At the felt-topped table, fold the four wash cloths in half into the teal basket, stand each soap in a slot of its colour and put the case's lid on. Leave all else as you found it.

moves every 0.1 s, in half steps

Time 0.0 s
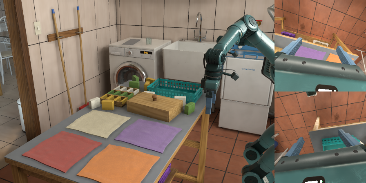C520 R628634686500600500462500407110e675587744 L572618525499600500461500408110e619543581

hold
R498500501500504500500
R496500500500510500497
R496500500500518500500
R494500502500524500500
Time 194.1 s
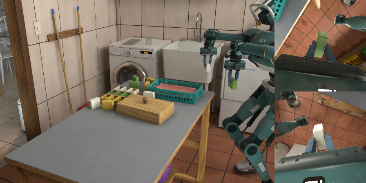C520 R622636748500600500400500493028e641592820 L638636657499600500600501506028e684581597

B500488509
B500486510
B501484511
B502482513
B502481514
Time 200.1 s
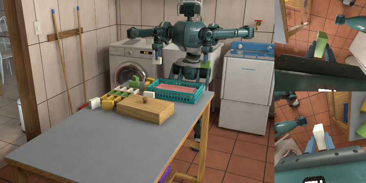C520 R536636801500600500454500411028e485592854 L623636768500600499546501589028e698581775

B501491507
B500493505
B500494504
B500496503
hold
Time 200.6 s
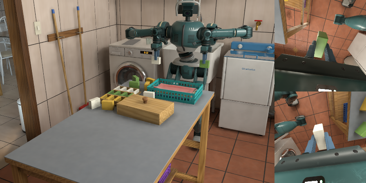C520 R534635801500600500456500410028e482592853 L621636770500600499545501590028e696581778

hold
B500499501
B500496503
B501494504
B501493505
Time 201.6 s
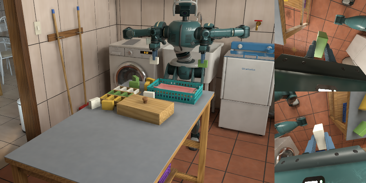C520 R530636801500600500459500409028e476592851 L619636773500600499541501591028e693581784

B501483512
B501481513
B501480514
B502479515
B502477517
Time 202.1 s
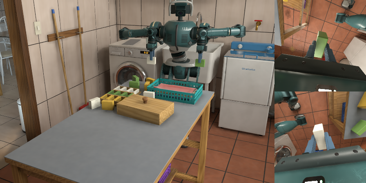C520 R525635801500600500464500407028e468592848 L614636777500600499536501593028e688581793

B502476518
B501474518
B502473519
B502472520
B502471521
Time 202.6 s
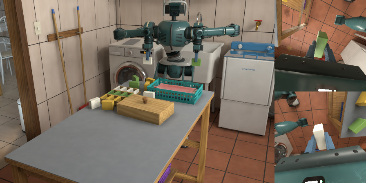C520 R518635800500600500470500405028e457592843 L609635783500600499530501595028e680581804

B502469522
B502468523
B503467524
B503466525
B503465525
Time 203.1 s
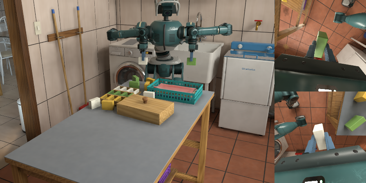C520 R508635799500600500480500402028e444592836 L600636790500600499521501598028e670581817

B502465525
B502464526
B503463527
B503462527
B503462527
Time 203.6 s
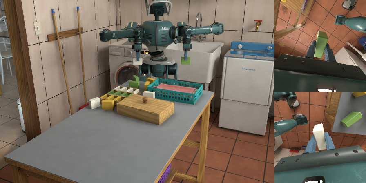C520 R498635796500600500488500401028e430592827 L591636796500600499512501599028e657581830

B503461528
B503460528
B503460529
B503460529
B503460529
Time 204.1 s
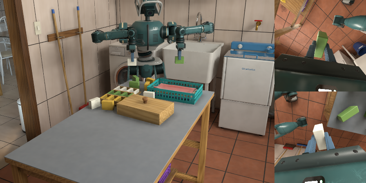C520 R486635792500600500500500400028e416592815 L578636802500600499500501600028e641581843

B504460529
B504460529
B503459529
B503459529
B503460529
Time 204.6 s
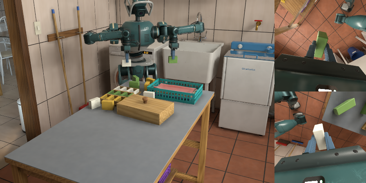C520 R475635786500600500512500401028e402592801 L565635807500600499489501599028e623581855

B503460528
B503460528
B503461528
B503461528
B503462528
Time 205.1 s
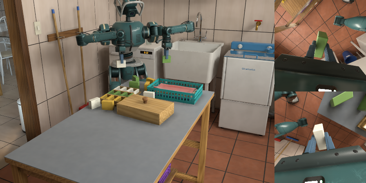C520 R465635779500600500522500403028e391592787 L552636810500600499478501598028e605581864

B503462527
B503463527
B503463526
B503464525
B502465525
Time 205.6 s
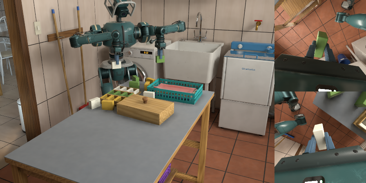C520 R456635772500600500532500405028e382592772 L540636811500600499468501595028e587581870

B502466525
B502467524
B503468523
B503470522
B502471521
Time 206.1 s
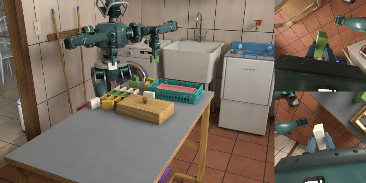C520 R450636765500600500541500409028e376592759 L530636812500600499460501592028e571581875

B502472520
B502473519
B502474518
B501476518
B501477517
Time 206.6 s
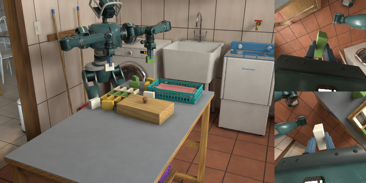C520 R445636760500600500547500411028e371592747 L522636811500600499454501589028e557581877

B501478515
B502480514
B501482513
B501483512
B501485511
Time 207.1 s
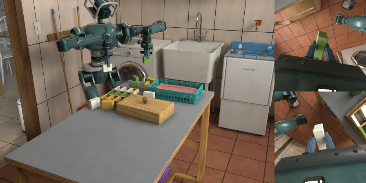C520 R441636755500600500551500414028e368592739 L515636811500600499449501586028e547581879

B501486510
B501488509
B501490507
B500491506
B500493505
